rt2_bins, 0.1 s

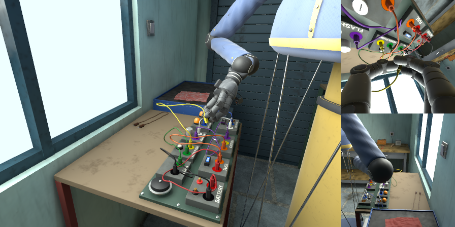R 391 -100 163, 60 41 -68, -18 90 38, 0, tips 0 -11 159, 15 -1 157, -15 17 162. Base. Camera 600 581 453, -10 -93 -36, -99 10 1

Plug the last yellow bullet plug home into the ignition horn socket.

0 118 123 125 113 124 135 255 128 128 128 128 128 128 128 128 128 128 128 128
